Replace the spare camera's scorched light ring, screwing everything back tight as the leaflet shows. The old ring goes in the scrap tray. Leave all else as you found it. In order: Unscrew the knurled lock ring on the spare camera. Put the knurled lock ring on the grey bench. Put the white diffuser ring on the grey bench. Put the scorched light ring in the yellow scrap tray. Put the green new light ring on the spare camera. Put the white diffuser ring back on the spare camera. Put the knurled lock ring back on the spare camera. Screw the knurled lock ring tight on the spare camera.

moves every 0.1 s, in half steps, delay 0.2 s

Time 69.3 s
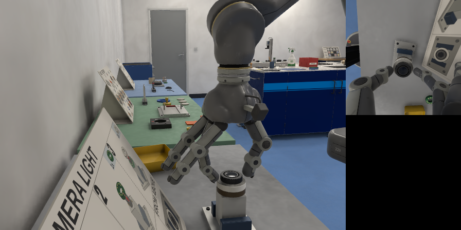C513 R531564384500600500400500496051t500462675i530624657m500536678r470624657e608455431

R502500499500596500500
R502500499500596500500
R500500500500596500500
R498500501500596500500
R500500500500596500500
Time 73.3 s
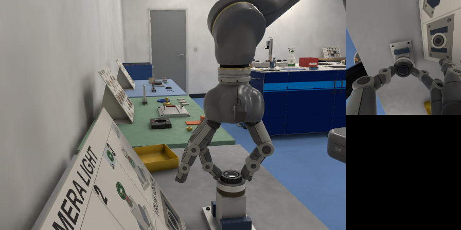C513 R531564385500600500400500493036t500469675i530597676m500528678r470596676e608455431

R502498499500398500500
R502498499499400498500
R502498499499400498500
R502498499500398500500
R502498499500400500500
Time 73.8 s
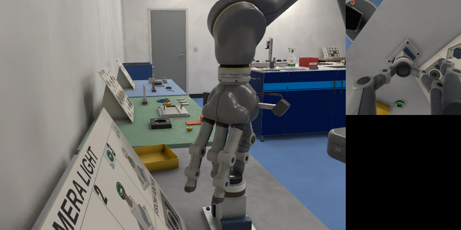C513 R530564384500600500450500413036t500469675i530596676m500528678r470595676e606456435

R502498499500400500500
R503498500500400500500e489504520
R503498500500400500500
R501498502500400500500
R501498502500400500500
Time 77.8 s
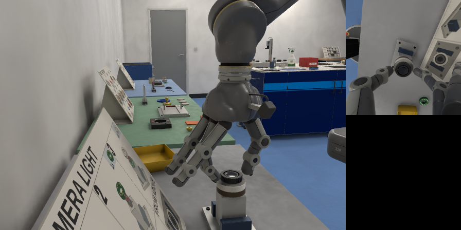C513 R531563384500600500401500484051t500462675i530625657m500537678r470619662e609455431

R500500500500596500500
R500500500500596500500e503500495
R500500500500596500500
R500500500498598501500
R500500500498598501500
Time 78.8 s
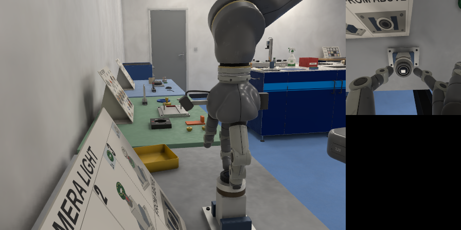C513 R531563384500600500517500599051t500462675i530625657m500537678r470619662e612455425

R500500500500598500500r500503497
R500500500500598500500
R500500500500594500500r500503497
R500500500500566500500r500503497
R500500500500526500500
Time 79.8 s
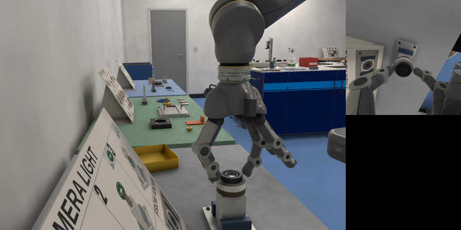C513 R531563384500600499595500533051t500462675i530625657m500537678r470619662e614455420

R501502502r500504496
hold
R500500500r500503497
Rr500503497
hold
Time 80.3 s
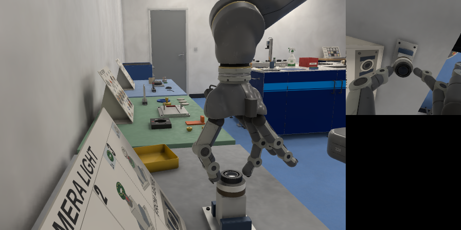C513 R531564384500600499594500533051t500462675i530625657m500537678r470621661e614455421

Rt500504500m500495500r500504496
hold
Rm500495500
R500502500502498499500t500504500m500495500
R500502500500496500500t500504500m500495500
R500500500500494500500t500500501m500499500
R500500500500486500500t500506499i500498502m500488497r500502498
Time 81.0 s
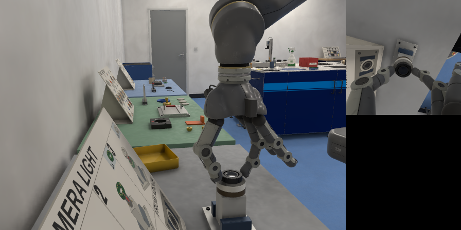C513 R531564384500600500594500534041t500466675i530625657m500531678r470620661e614455420

R499500498500468500500t500514496i500494505m500477492r500499501
R498500501500446500500t500519494i500491508m500471489r500495504
R498500501500422500500i500492506r500494505
R498498501500406500500t500519494i500492506m500470489r500493505
R498498501500400500500i500492506r500494504
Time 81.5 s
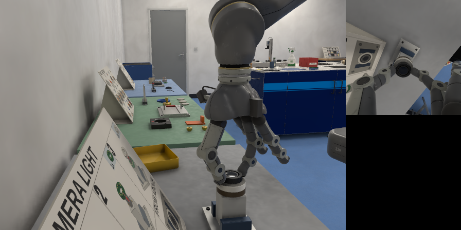C513 R531564384500600500577500563037t500468675i530618663m500529677r470616664e613455422

R497498500500400500500i500492505r500496503
R499498498500400500500i500493504
R499498498500398500500
R499498498500398500500t500518494i500494503r500501499
R499498498500400500500i500493504e490500519
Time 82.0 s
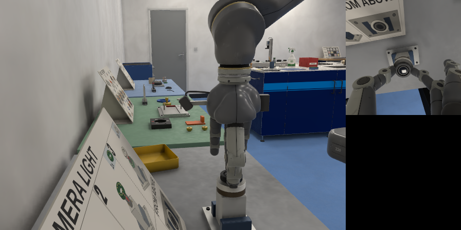C513 R531564384500600500491500600037t500469675i530605671m500529678r470608671e611455425

R499498498500400500500
R499498498499400498500i500495502r500497502
R499498498499400498500
R499498498500398500500
R502498499500398500500i500498501m500471489
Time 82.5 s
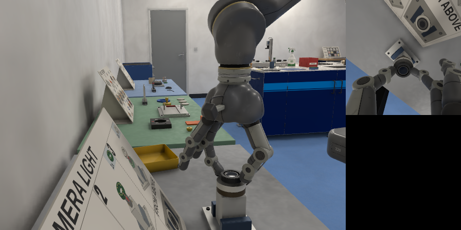C513 R531564384501600500412500548037t500469675i530597675m500529678r470607671e609455430

R502498499500400500500
R502498499500400500500
R502498499500398500500
R502498499500400500500
R500498500500400500500
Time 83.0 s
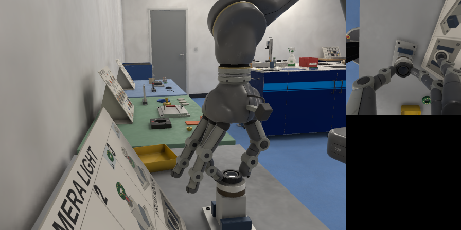C513 R530564384500600501417500444037t500469675i530595676m500529678r470605672e607455433

R500498500500400500500
R500498500502400499500
R500498500502398499500
R500498500500398500500
R501498502500400500500
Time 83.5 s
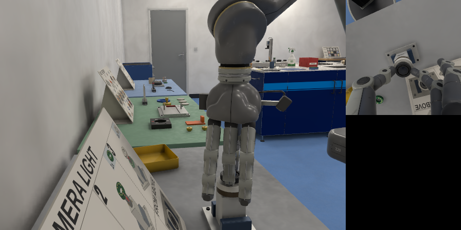C513 R530564384500600501491501400037t500469675i530594677m500529678r470605672e605456437

R501498502500400500500e487504522
R501498502500400500500
R501498502500400500500
R500498500502400499500
R498498501502400499500
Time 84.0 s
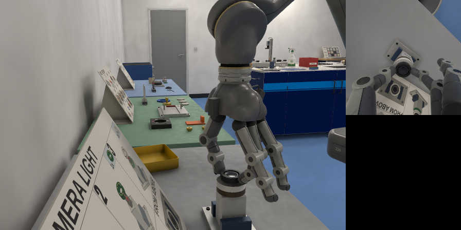C513 R531564384499600500579500438037t500469675i530594677m500529678r470605672e602457442

R500498503500402500500
R498498501500434500500
R498498501500476500500
hold
hold
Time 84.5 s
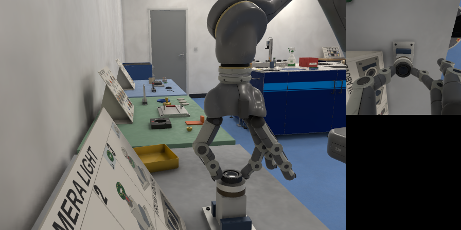C513 R531564384500600500599500512037t500469675i530594677m500529678r470605672e599458445

R498498501500504500500t500511497m500482495
R498498501500504500500t500502500m500497500
R498498501500508500500t500499500m500501500
R498500501500520500500t500497500m500502500
R501500502500552500500t500496499m500502499
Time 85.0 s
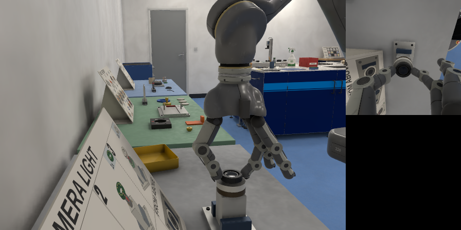C513 R531563384500600500599500511039t500468676i530594677m500530678r470605672e600458445

R502500499500586500500t500495500i500506497m500504500r500504498
R502500499500600500500i500517491r500510493
R500500500500602500500i500522487m500503500r500513490
R500500500500600500500i500517489r500510493
R500500500500598500500t500499500i500513490r500508494
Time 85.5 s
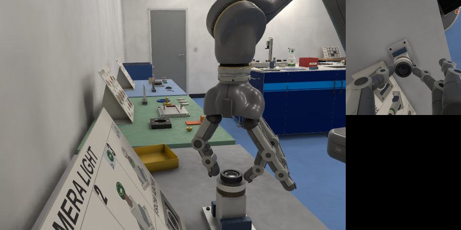C513 R531564384500600500577500437049t500463675i530610669m500536678r470611668e602457441

R500498500501596502500i500508493
R501498502501596502500i500506495r500506495
R500500500498598501500r500506495
R500500500498598501500r500505495
R500500500500596500500r500503497
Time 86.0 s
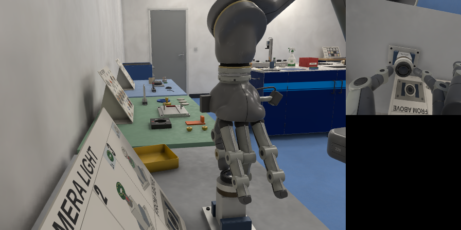C513 R531563384500600500502500400051t500462675i530624658m500536678r470620661e605456437

R502500499500596500500r500503497
R500500500500596500500r500503497
R501498502500596500500
R500498500500596500500
R500500500498596501500r500503497
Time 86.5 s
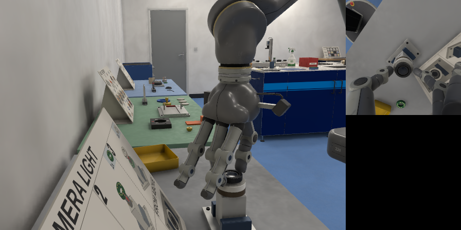C513 R531564384500600501420500440051t500462675i530624657m500536678r470621661e607455432

R500502500498596501500
R500500500500598500500r500503497
R500500500500596500500r500503497
R500500500500596500500r500503497
R501500502500596500500r500507494e503500495
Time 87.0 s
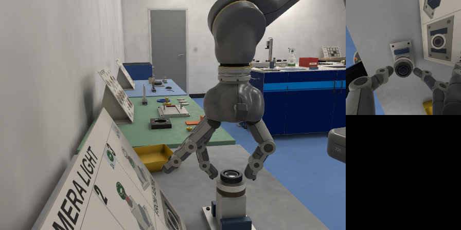C513 R531564384500600500408500540051t500462675i530624657m500536678r470618663e609455429

R500500500500596500500
R500500500500596500500r500507493
R502500499500598500500r500503497
R500500500501598502500r500502498
R498500501501596502500r500503498
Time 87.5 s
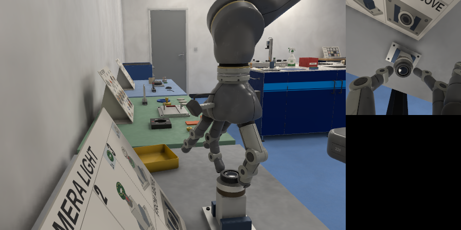C513 R531564384501600500480500598051t500462675i530624657m500536678r470622659e611455426

R500500500498596501500r500504496
R500500500498596501500r500502498
R500498500500596500500
R500500500500596500500
R500500500500596500500
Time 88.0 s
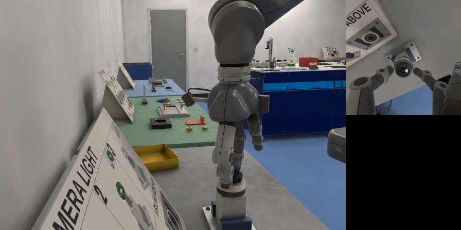C513 R531563384500600500560500580051t500462675i530624657m500536678r470625657e613455423

R500500500500566500500
R500500500500524500500
R500500500500504500500
hold
Rt500501500m500499500
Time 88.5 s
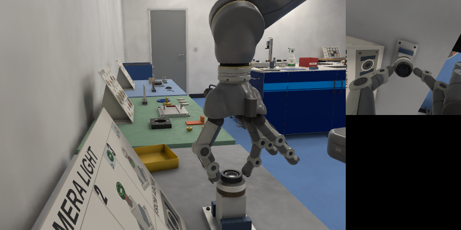C513 R530564384500600499595500532051t500462675i530624657m500536678r470625657e614455420

R501500502t500504500m500495500
hold
R501500502500498500500t500504500m500495500
R500500500t500504500m500495500
R500500500500496500500t500504500m500495500
R500500500500492500500t500504500m500501500
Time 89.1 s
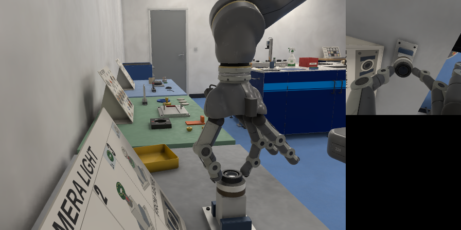C513 R531564384500600499594500533041t500466675i530624657m500531678r470625657e614455421

R500500500500476500500t500504499m500492498r500498501
R500500500502458499500t500511497i500496503m500481494r500494506
R500500500502436499500t500517494i500492507m500471489r500493506
R500500500500416500500t500518494i500493506m500471489r500492506
R500500500500406500500t500519494i500492506m500471489r500492506
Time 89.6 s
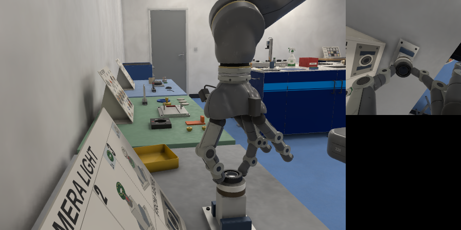C513 R531564384500600500583500556037t500468675i530622660m500529678r470621660e613455421

R500500500500404500500i500491506r500492506
R500500500500404500500i500493505m500471489r500492505
R500500500500404500500i500492505r500492505
R500500500500404500500i500492505r500492505
R500500500502406499500r500492505
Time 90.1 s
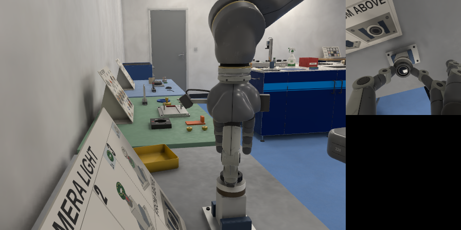C513 R531564384500600500506500600036t500469675i530610669m500528678r470608669e612455425

R500494500502434499500i500495503r500492504e492500515
R500486500499474498500
R500480500
R500478500r500497501
R500486500
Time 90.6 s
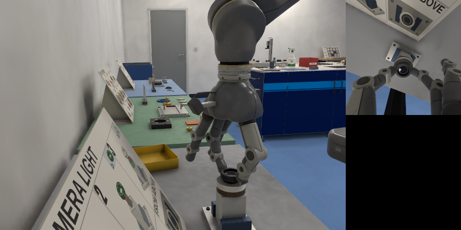C513 R531561384500600500449500586036t500469675i530601674m500528678r470597675e611455428

R500494500
hold
hold
R502486506
R507474518
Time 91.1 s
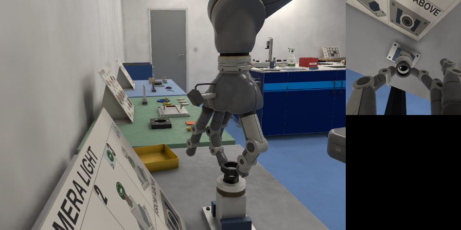C513 R531559384501600500450500587036t500469675i530601674m500528678r470595676e611454428

R519486547500502500500
R530510574
R532534586500504500500
R532550583
R531564576500504500500
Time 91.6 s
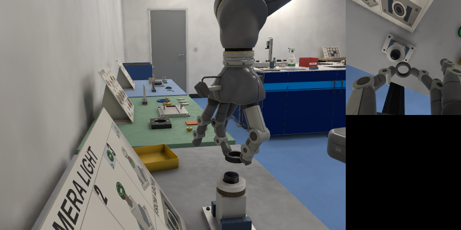C513 R536559399500600500452500587036t500469675i530601674m500528678r470595676e619450435

R529572570
R525580563502502499500
R520584551502504499500
R512576532
R506562516501502502500
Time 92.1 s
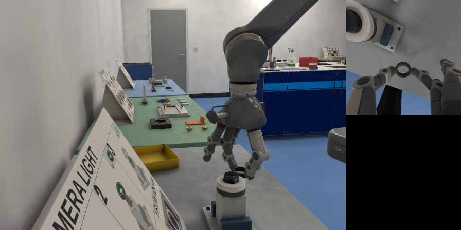C513 R544581417501600500454501589036t500469675i530601674m500528678r470595676e618450438

R502542506
R501524502
R500510500
hold
hold
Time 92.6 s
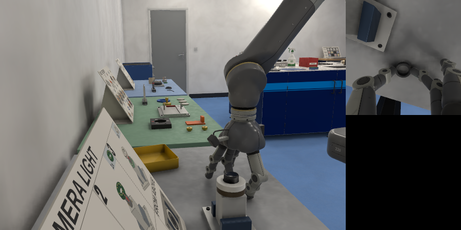C513 R545591419500600500455500589037t500468675i530601674m500529678r470595676e613452436

Rt500509498m500485496
Rt500499500m500499500
Rt500499500m500501500
Rt500498500m500502500
Rt500497500m500503500
Rt500492500i500507496m500509500r500508496
Rt500482500i500514491m500518500r500519490
Rt500481500i500518488m500520500r500520488
Rt500488500i500515489m500516499r500517488
Rt500498500i500510492m500511499r500512491
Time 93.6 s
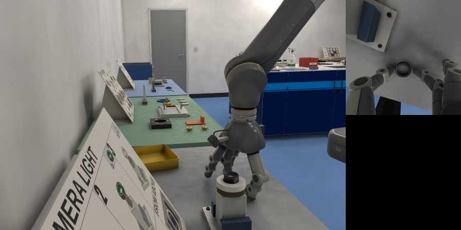C513 R545591419500600501455500589062t500456676i530610669m500542678r470608669e613452436

Ri500506495m500502500r500508494
Rm500495501r500504496
R500490500498500501500t500502500i500502498m500493501
R500476500t500502500m500497500r500501499
R496454490497500508500t500509499i500498501m500489499r500501499
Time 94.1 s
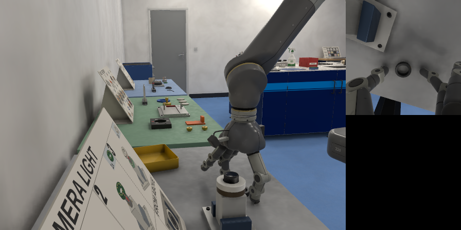C513 R545591419500600500455500589078t500450676i530624658m500551678r470622659e614452436

R489430472492498518500t500501500i500501499m500498500r500505496
R486420454488498523500
R481422442485500526500
R477428430485500526500
R474432424485498526500
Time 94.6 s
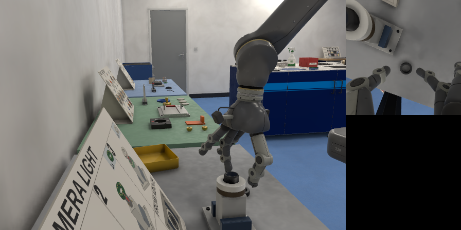C513 R542574412485599493455500589069t500453676i530625657m500546678r470622659e630447440

R472438421485498526500
R470446420485498526500
R474466430488500523500
R484488451492500518500r500502498
R492502472494498511500
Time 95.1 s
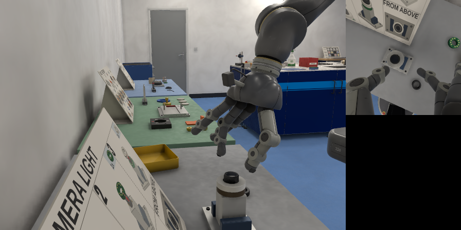C513 R533557389460590480454499589071t500452676i530625657m500546678r470623659e637446441

hold
Rr500503497
hold
hold
R498508501
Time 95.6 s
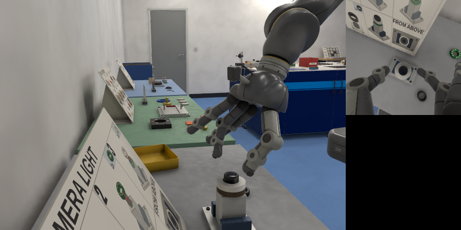C513 R532557385456587477453500588071t500452676i530625657m500546678r470622659e637446441

R498516501
R500528500
R500536500
R499536498
R500532500
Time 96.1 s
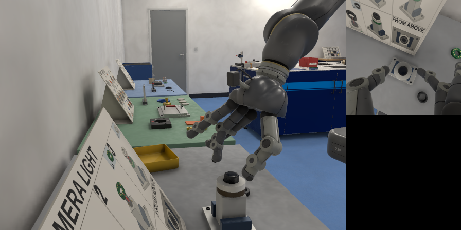C513 R532561385456587477453500588071t500452676i530625657m500546678r470622659e634446439

R501524502
R500514500
hold
hold
hold
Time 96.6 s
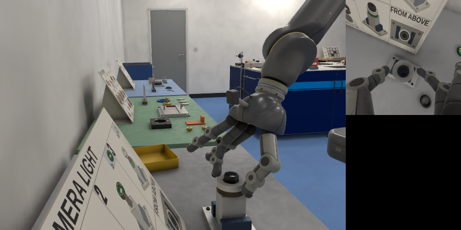C513 R532568385456587477453500588071t500452676i530625657m500546678r470622659e630447438

Rt500505500m500495500r500502498
hold
Rt500505500m500495500
Rt500505500m500495500
Rt500505500m500495500
Rt500505500m500495500
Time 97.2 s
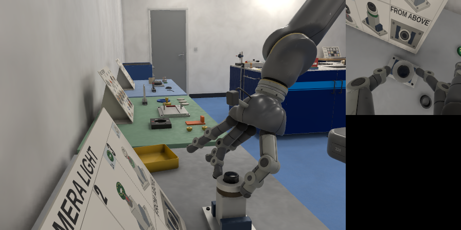C513 R532568385456587477453500588061t500456676i530625657m500541678r470621660e631447438

Rt500505500m500495500
Rt500502500i500499501
Rt500505499i500495505m500491498r500500499
Rt500509498i500493506m500485496r500496503
R500494500i500493506m500485496r500493505
R500480500t500511498i500492506m500484497r500494504
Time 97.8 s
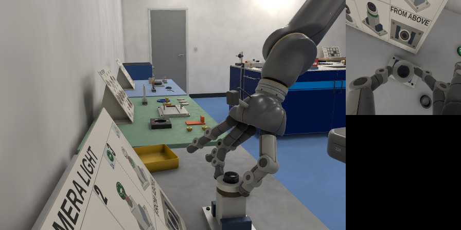C513 R532568385456587477453500588053t500460676i530622659m500537678r470619662e631447438

R500468500i500492506r500497502
R500462500i500492506r500499500
R498460507500502500500t500510498i500492505
R494460518i500493505m500484496
R486470542502502499500
